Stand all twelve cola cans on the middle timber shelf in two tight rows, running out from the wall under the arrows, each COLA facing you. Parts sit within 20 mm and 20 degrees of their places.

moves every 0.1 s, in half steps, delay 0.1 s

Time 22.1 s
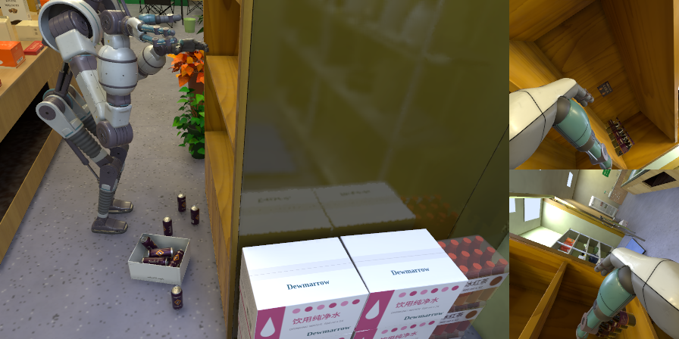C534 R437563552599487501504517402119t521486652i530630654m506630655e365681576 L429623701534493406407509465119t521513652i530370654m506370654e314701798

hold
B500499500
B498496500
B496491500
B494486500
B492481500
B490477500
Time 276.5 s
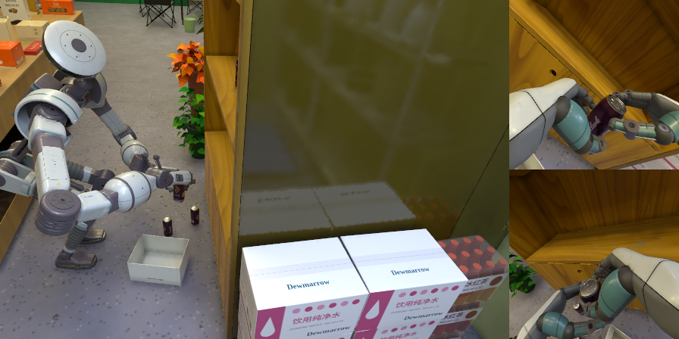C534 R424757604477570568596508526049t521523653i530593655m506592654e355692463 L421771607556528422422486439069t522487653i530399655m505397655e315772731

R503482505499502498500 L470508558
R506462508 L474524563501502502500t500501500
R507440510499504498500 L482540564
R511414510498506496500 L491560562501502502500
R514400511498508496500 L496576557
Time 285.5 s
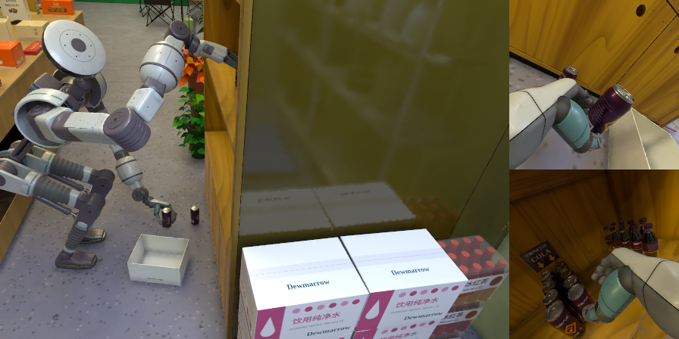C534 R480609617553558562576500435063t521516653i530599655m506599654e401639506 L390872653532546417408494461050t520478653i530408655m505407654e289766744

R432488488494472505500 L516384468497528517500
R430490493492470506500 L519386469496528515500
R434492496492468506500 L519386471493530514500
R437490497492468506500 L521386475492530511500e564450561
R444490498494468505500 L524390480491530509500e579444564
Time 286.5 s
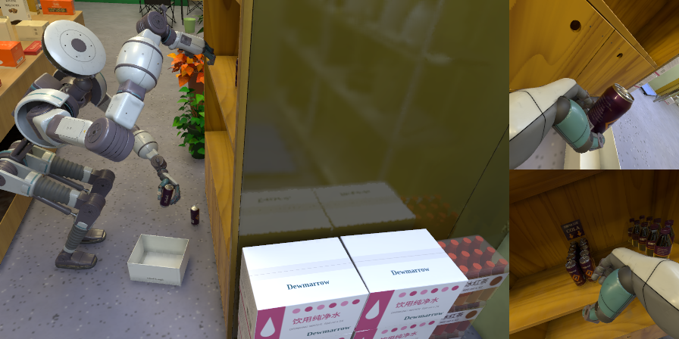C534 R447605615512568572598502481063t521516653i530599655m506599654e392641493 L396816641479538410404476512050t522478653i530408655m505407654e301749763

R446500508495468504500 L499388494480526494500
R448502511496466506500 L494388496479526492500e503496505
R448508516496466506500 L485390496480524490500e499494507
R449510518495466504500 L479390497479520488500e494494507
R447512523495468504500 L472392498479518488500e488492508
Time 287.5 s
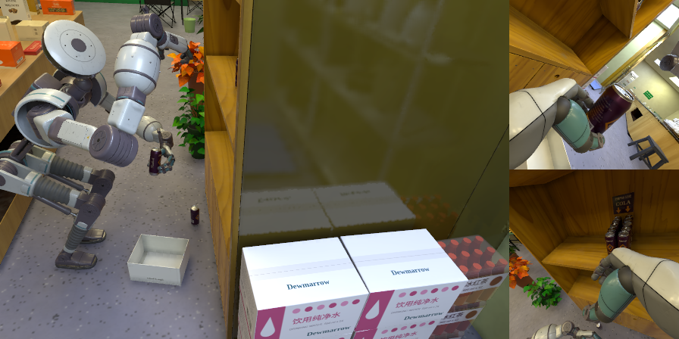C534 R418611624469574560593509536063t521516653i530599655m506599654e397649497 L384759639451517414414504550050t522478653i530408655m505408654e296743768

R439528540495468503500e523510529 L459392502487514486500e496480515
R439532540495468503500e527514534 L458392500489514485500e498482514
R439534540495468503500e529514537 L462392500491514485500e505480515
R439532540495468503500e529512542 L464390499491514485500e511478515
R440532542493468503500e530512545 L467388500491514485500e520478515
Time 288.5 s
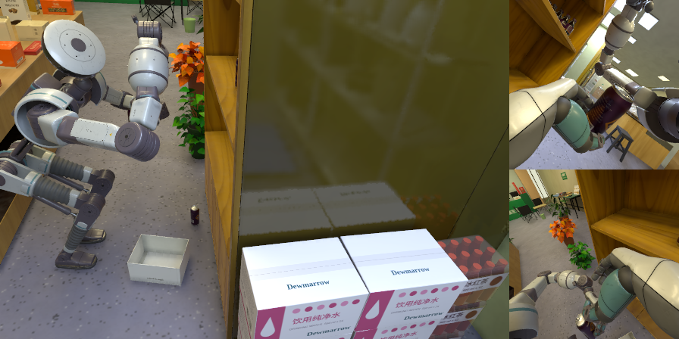C534 R387627641442577528561518577063t521516653i530599655m506599654e409654516 L366706640437522426432532567050t521478653i530408655m505408654e305732775

R460526523494470507500 L492386502501516488500
R466522521493472508500 L495390503503516488500e589476496
R472518515494476507500 L496404502504514489500e583474494
R476514511496478506500 L498420501503512492500e573478490
R482510509498484505500 L500442500502510495500e556486491
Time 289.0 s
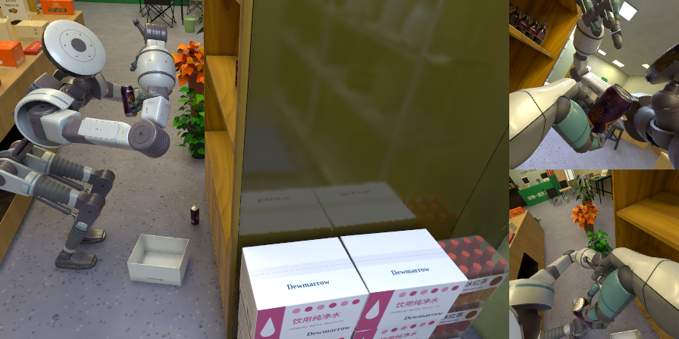C534 R377633646434575507539526589063t521516653i530599655m506599654e415658529 L363679641431532436447537576050t521479653i530408655m505408654e325726775

R487508506497490504500 L500458500500506496500e539490493
L501476502e521494497
R498500501500498500500 Le506498499
hold
hold
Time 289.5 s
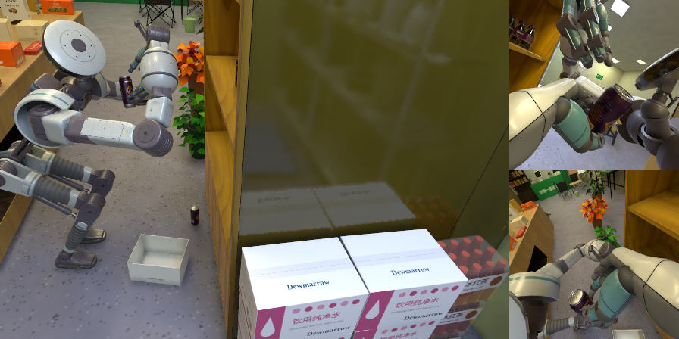C534 R374635647432573500530528591063t521516653i530599655m506599654e417660533 L363669642429535439452538579050t521479653i530408655m505408654e334723773

hold
hold
R492508502t500498500i500502500m500503500
R483518501500498500500t500495500i500505500m500505500
R470530503e498512492
R461540503499496498500
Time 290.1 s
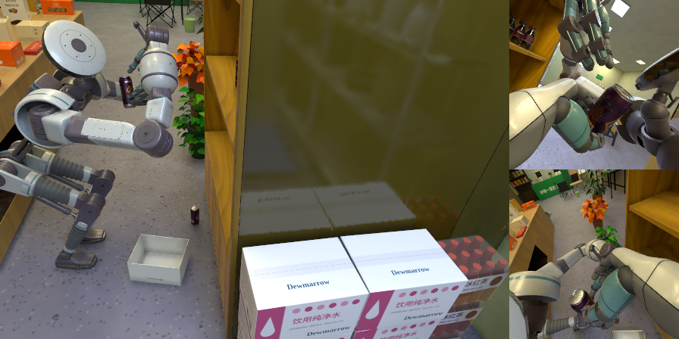C534 R372637648432573500530528591069t521514653i530603655m506603654e417662533 L363669642429535439452538579050t521479653i530408655m505408654e334723773

R454546502
R453548502
R461542501
R469536499
R477524498
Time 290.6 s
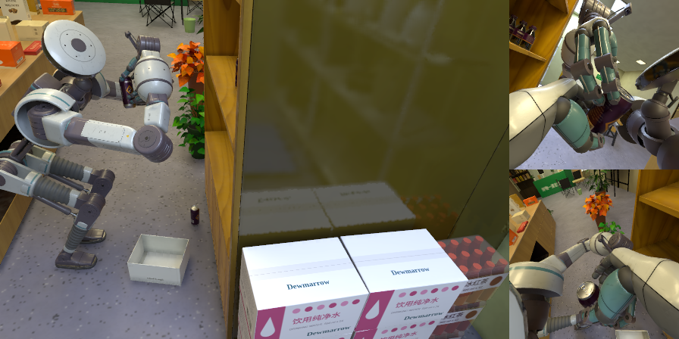C534 R363648648432574498528528592072t521512653i530604655m506604654e417666532 L363669642429535439451538579050t521479653i530408655m505408654e334723773

R484514499
R494506501
hold
hold
hold
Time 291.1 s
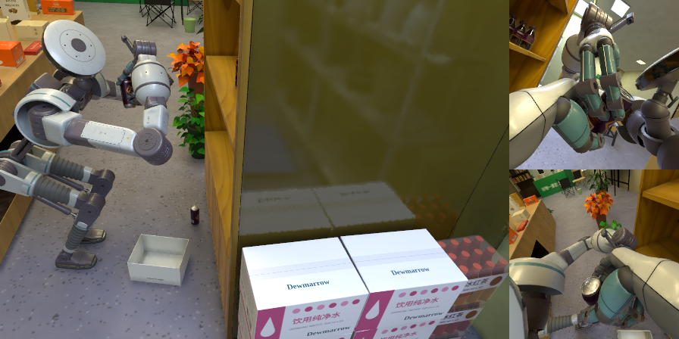C534 R359651648432574498528528592072t521512653i530604655m506604654e417668531 L363669642429535439452538579050t521479653i530408655m505408654e334723773

Rt500503500i500499500m500498500
Rt500506500i500496500m500495500
Rt500509500i500492500m500492500
Rt500511500i500490500m500490500
Rt500510500i500489500m500489500 Lt502469493i500520495m500510498
Rt500505500i500494500m500498500
Rt500503499i500496499m500498499
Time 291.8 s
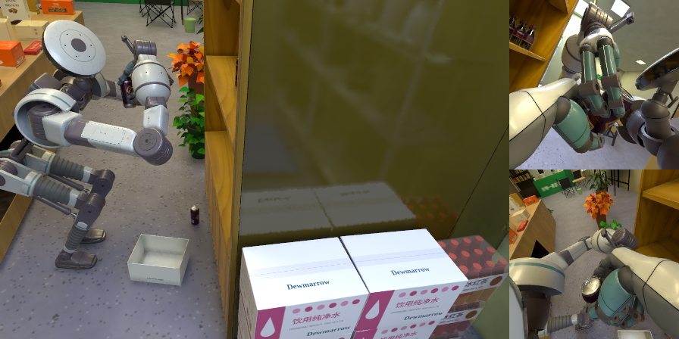C534 R359651648432574498528528592052t521521654i530594655m506595655e417668531 L363669642429535439452538579050t521478653i530408655m505408654e334723773

Rt501515497i500490498m500495498
Rt502527494i500483496m500490497
Rt502530493i500481496m500489498 L500500500500502500500
Rt502531492i499479495m500487497
Rt502530493
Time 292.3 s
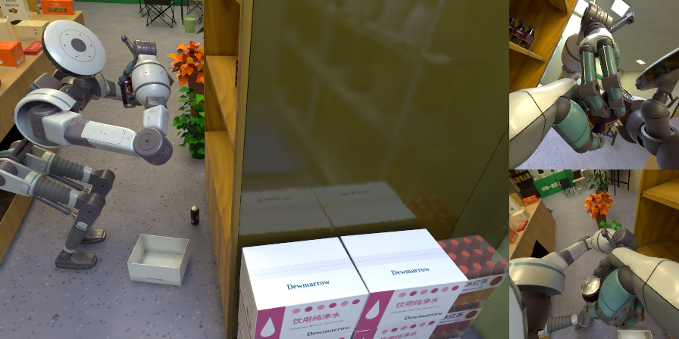C534 R359651648432574498529528592050t521523653i530592655m506594654e417668531 L363669642428535440452538579050t521478653i530408655m505408655e334723773

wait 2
L500498500t501484498i500510498m500505499
R500496500 L500496500t499500500i500501500m500501500
Re498492496 Lt500501500i500499500m500499500
R500494500 L500496500
L500496500t500499500i500499500m500499500
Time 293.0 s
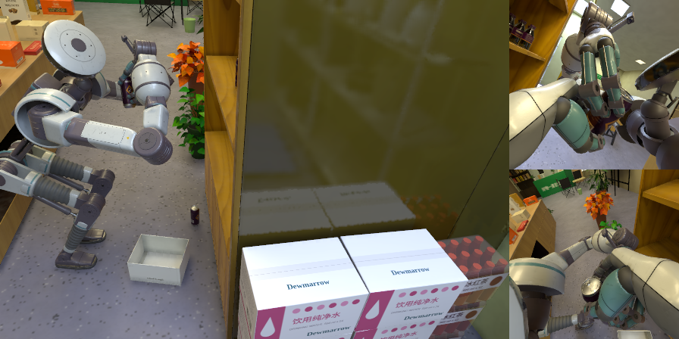C534 R359651648432574498528528592049t521523653i529592654m505594654e417667531 L363669642428535440452538579054t521481653i530407655m505406655e334723773

R502496499 L501496502t500500499i500499500m500499500
R502496499 L508498507t500504500i500495500m500495500
L515498513t500507500i500491500m501492500
L526494523t500509501i500488500m501490500
L537492531501498502500t500509500i500489500m501490500
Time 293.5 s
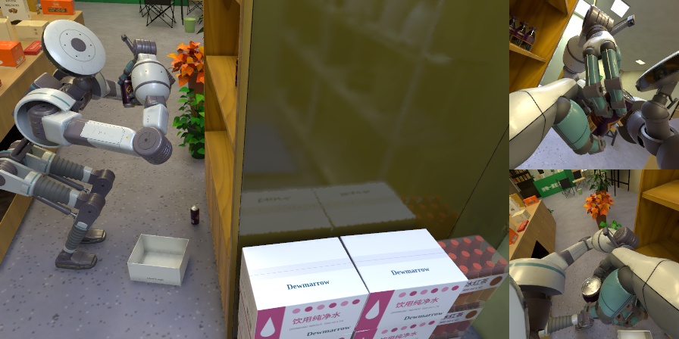C534 R359650648432574499528528592049t521523653i529592654m505594654e417667531 L365668643428535440452538579066t521486653i530400655m505400655e335723773

R507498501500504500500 L544498537501494502500m500492500
R513494500502510499500 L546512540502488504500
R522482501503516501500 L540532539503482507500e444482531
R531470501503520501500 L536554534504476509500
R542462500504526500500 L526572527505470511500
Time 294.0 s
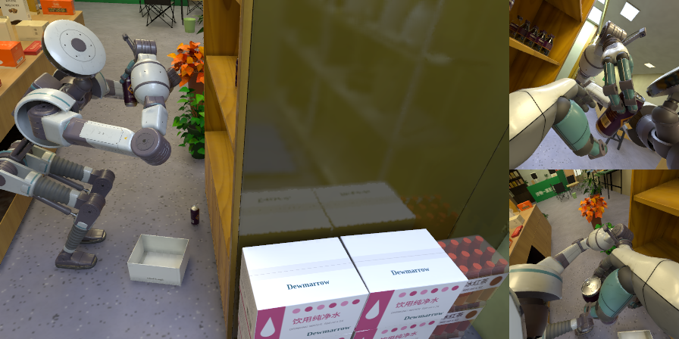C534 R364647648432573507537527589049t521523653i529592654m505594654e415665527 L377673653435533432441534573082t521493653i530391655m506390655e325720778

R546458498505532497500 L518586520505466511500e391456545
R547458496505534497500 L511594515505466511500e392442542
R547460496504534498500 L508596512506466513500
R549464497504532498500 L510596511506468513500
R550470494503532496500e480468463 L509596509506468513500
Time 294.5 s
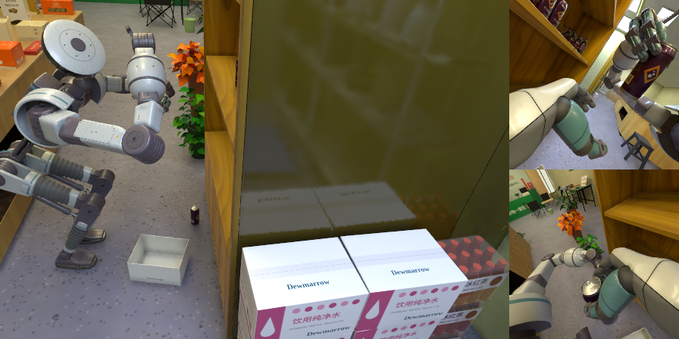C534 R376637649438573529561522576049t521523653i529592654m505594654e411658518 L382696657454529416419524553082t521493653i530391655m506390655e299709787

R548470493503534496500e478464464 L509596509505468511500
R547472491505536496500e477466465 L508600507505468511500
R549472490504538494500e478468468 L508610507504466514500
R555476490504540494500e476466467 L508622507505462515500
R555476490504542494500 L509626509503462516500
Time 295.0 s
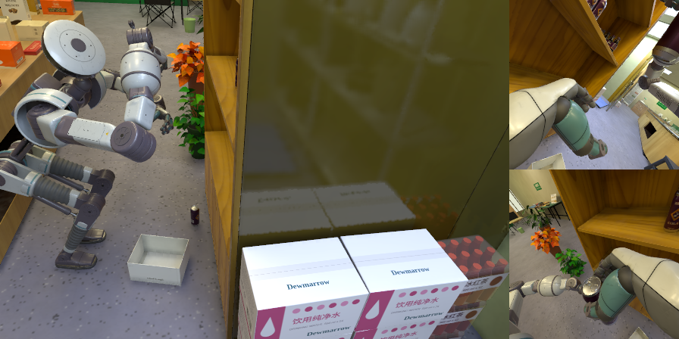C534 R390631647453573549583517553049t521523653i529592654m505594654e406650509 L385724659477528407404512527082t521493653i530391655m506390655e285705788

R551480487505542491500 L507626510503462516500
R549482486506542490500 L507628510503462516500e473520490
R549482486507542492500 L505628511505462515500e480522490
R547482487507542492500 L504628514505462515500e477534484
R545482488507542492500 L502628519504462514500e472546478
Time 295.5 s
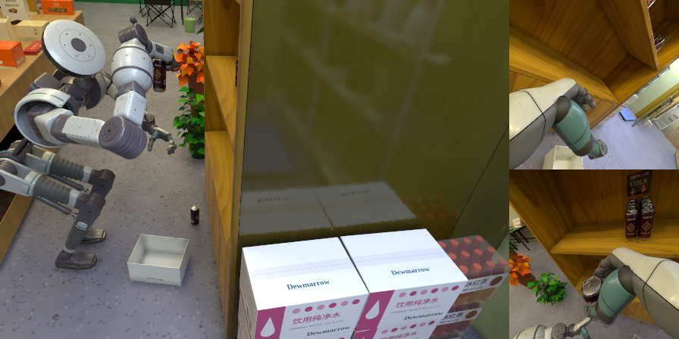C534 R402626645476572565597510524049t521523653i529592654m505594654e401644504 L388753661502528404400499497082t521493653i530391655m506390655e278711785

R541480489507542492500 L502624523503462512500e468552471
R539478488508542494500 L501626526504462514500e466556465
R539476488508542494500 L502624528506462513500e460562457
R539474488506542495500 L503624534507460510500e456566450
R539472488506542495500 L503622539507460510500e454568444
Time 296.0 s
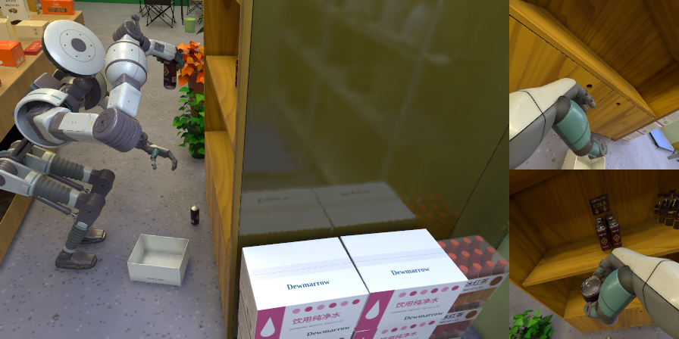C534 R414621642506567574599504488049t521523653i529592654m505594654e398636502 L390785667530532410407488465082t521493653i530391655m506390655e268726776

R541472488506542495500 L504620540509458509500e451572434
R542472487506544495500 L504618542511458508500e450576422
R542474487504544494500 L507616543512458507500e455578415
R541480489504544494500 L511616546512458507500e467578412
R543486493504542494500 L514616544515458508500e478578406
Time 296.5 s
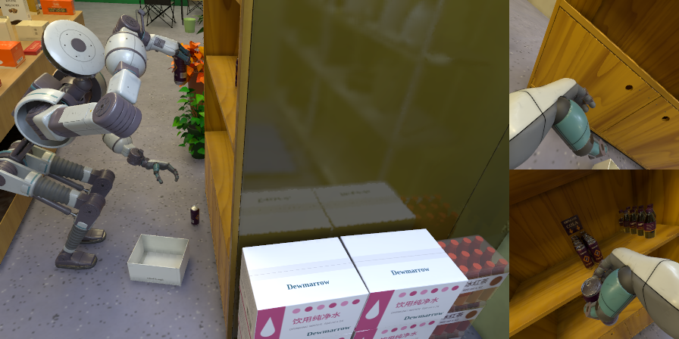C534 R426614638536561570588502453049t521523653i529592654m505594654e397626508 L393816679557541429426486434082t521493653i530391655m506390655e254745757

R546490494504542494500 L517616541517458508500e488578400
R550494494502540495500 L520616537519458507500e501580394
R556496498500536496500 L524614533520460506500
R562500506500528496500 L532608527518464505500
R568502508501520497500 L537598518516470506500
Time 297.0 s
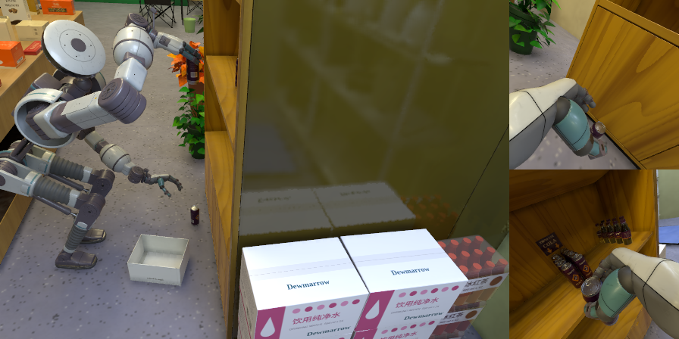C534 R440611636560557556568501427049t521523653i529592654m505593654e400618519 L398846689574553459454494411082t521493653i530391655m506390655e252765732

R566502509501514497500 L540582510513476505500
R562500509 L537564504510482502500
R549500510499504498500 L533544500505488502500
R535500508 L525528497
R520498504 L519514498
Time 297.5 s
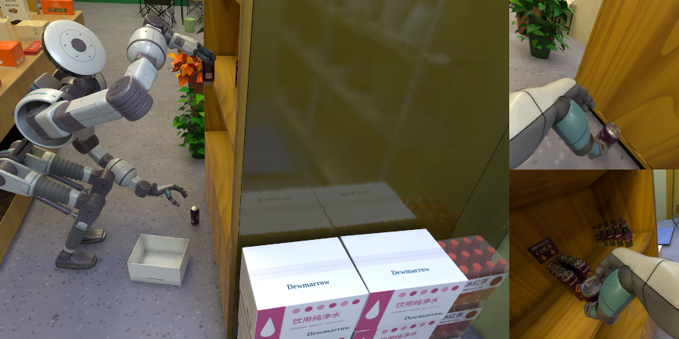C534 R456612639565556551561500421049t521523653i529592654m505593654e403618525 L407864692578557475470501405082t521493653i530391655m506390655e262778712

L508506498
hold
hold
R498498501
hold
hold
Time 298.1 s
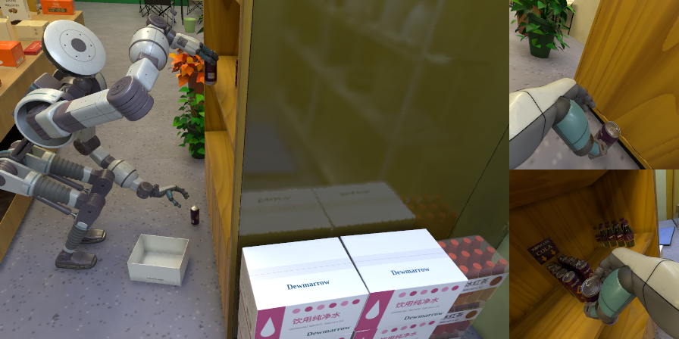C534 R458612639566556551561500421049t521523653i529592654m505593654e404619526 L409865691578557476470501405082t521493653i530391655m506390655e265779711

R498498501
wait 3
R508502503501500502500 L508508498
R520506506501502502500 L518516496
R540512510502504504500 L533528491
R554514512 L543536488
R561512511501502502500 L551540487
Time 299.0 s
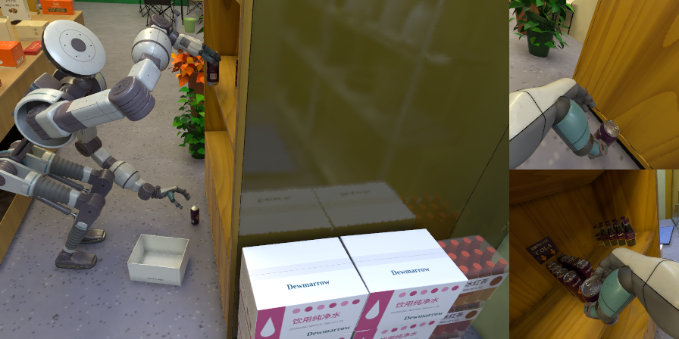C534 R463613641565557550560501420049t521523653i529592654m505593654e406620529 L414869690578557475470501405082t521493653i530391655m506390655e272782707

R558510510 L551540487e563516479
R548506508 L547534487
R537506509 L539530488
R524506504 L531522490
R514508502500500500500 L524518491
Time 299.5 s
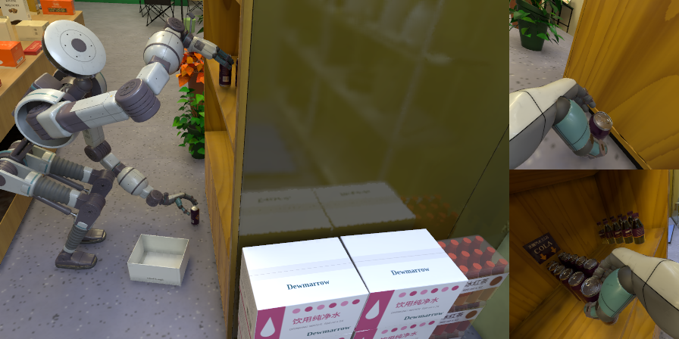C534 R476616643565557550560502420049t521523653i529592654m505593654e408623533 L426878687578557475470501405082t521493653i530391655m506390655e286785702

R504508500 L517512494
R500506500 L512508497
hold
hold
hold
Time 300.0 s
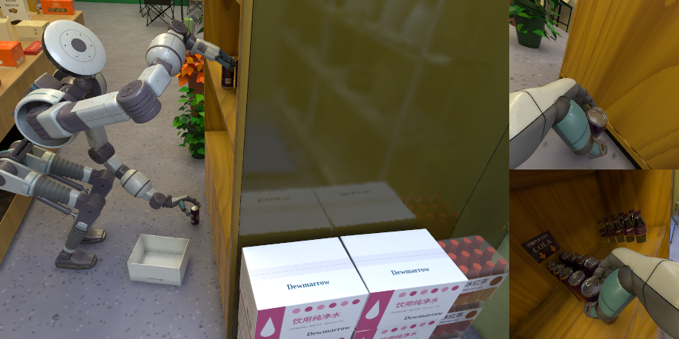C534 R477618643565557550560502420049t521523653i529592654m505593654e408624533 L429880686578557475470501405082t521493653i530391655m506390655e289786700

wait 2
R500500500
R500504500e496494497
R500506500e498498496
R500498500
R500498500
hold
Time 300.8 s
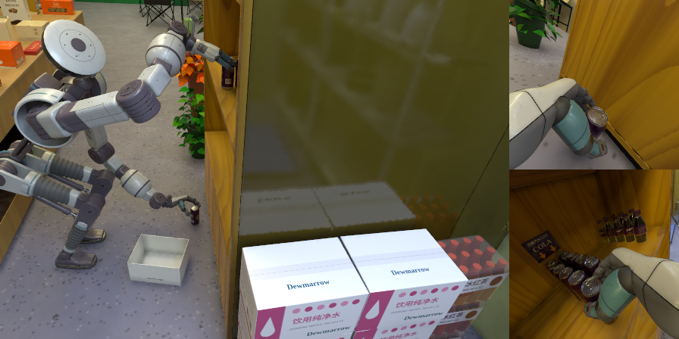C534 R477618643565557550560502420049t521523653i529592654m505593654e408624532 L429880686578557475470501405082t521493653i530391655m506390655e289785700

R497498499
hold
hold
Rt503529493i500481496m501488497 Lt501498500
R500500500t501514498i500491499m500494499 L499496498t501494500i500503500m500504500
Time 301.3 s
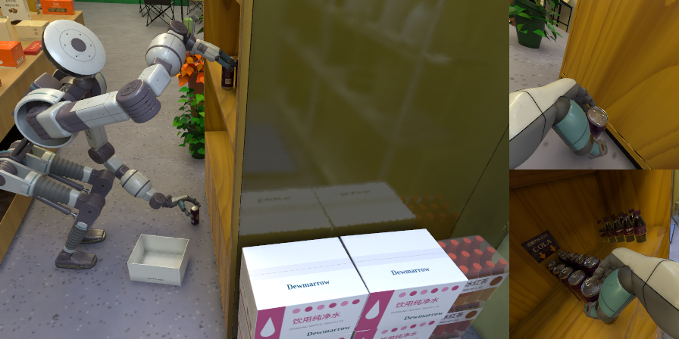C534 R477618643565557550560502420050t521523653i529592654m505593654e408624532 L429880686578557475470501405082t521493653i530391655m506390655e289785700

Rt500499500i499500500m499500500 L497492499t500491500i500507500m500507500
Ri500501500m500501500 L497492499t500489500i500510500m500510500
Lt500489500i500511500m500511500
Rt500501500i500501500m501501500 Lt500490500i500511500m500511500
Rt500499500i500501500m500502500 Lt500491500i500511500m500511499
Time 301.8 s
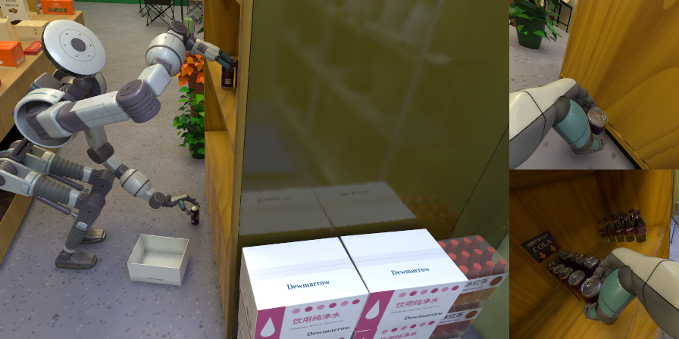C534 R477618643565557550560502420054t521520653i529594655m505595655e408624532 L429879685578557475470501405054t522479653i530404655m506404655e288785700

Rt500495500i500505500m500505500 Lt500503500i500501500m500501499
Ri500506500m500505500 Lt501491499i500505499m500503499
Rt501496500i501504500m500502500 Lt502478496i500512497m500506498
Rt501499500 Lt502470493i500518496m501509497
Rt501501500 Lm501510497
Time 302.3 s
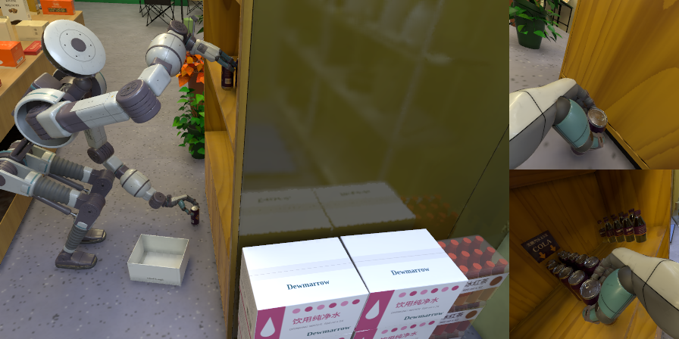C534 R477618643565557550560502420064t521515653i530599655m505599655e408624532 L429879685578557475470501405050t522477653i530407654m506406654e288785700

Lt502470493i499520496m501512497
Rt500503500i500498500m500498500 Li499520496
Rt500506500i500495500m500495500
Rt500503500i500492500m500491500
Rt500499500i500490500m500490500
Rt500503500i500499500m500501500
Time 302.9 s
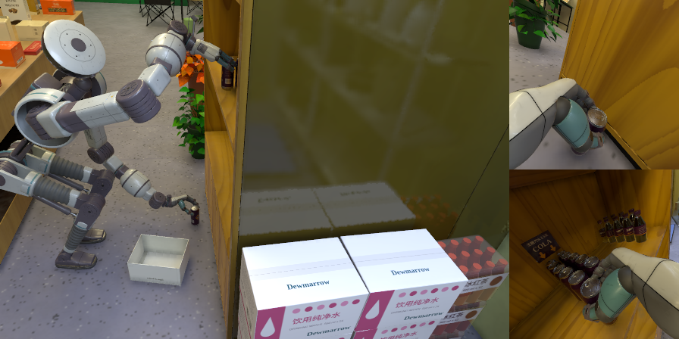C534 R477618644565557550560502420054t522518653i530593655m505593655e408624532 L429879685578557475470501405050t521477653i530407654m506406654e288785700

Rt501516498i500495499m500500499
Rt502529495i500489497m501497498
Rt502530493i499483496m501492497
Rt502527494m501491497
Rt502530493i499479495m500487497
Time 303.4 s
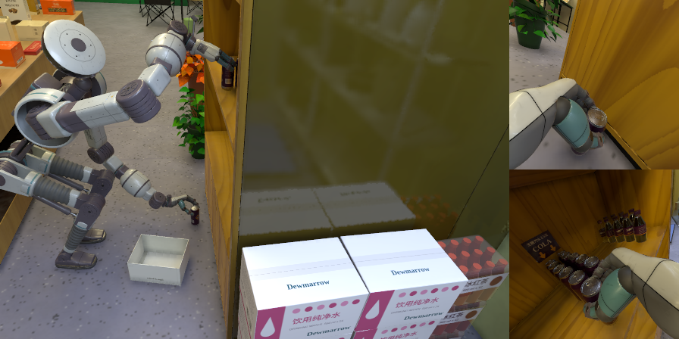C534 R477618644565557550560502420050t522522653i530592654m506594654e408624532 L429879685578557475470501405050t521477653i530407654m506406654e288785700

hold
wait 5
R499500498
hold
hold
hold
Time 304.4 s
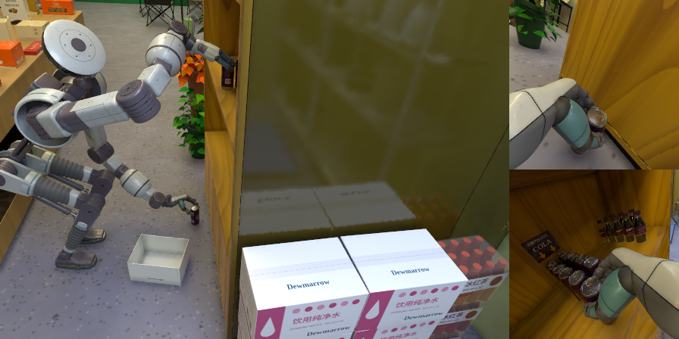C534 R477618643565557550560502420049t522522653i529591654m505593654e408624532 L429879685578557475470501405050t521477653i530407654m506406654e288785700

R500496500
R499492498
R501488497
R503488496498502501500
R505498497496504502500
R505506497497504504500
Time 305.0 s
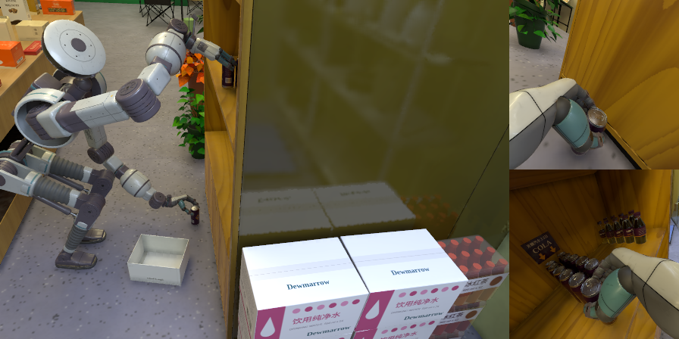C534 R478617643565559548559501419049t522522653i529591654m505593654e408623533 L429879685578557475470501405050t521477653i530407654m506406654e288785700

R504508498
R499506498500502500500
hold
R498502501
hold
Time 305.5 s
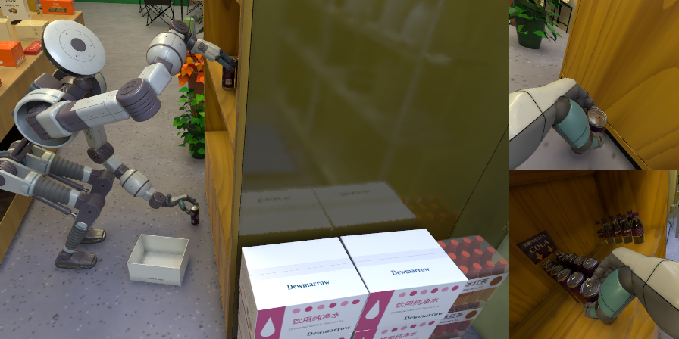C534 R478618642566559547557501418049t522522653i529591654m505593654e408623533 L429879685578557475470501405050t521477653i530407654m506406654e288785700

hold
R500498500
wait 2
Rt501531493m501489497 Lt504470493m500511498
R500500500t500526495i500483497m501490498
Rt500511498i500493499m500496499
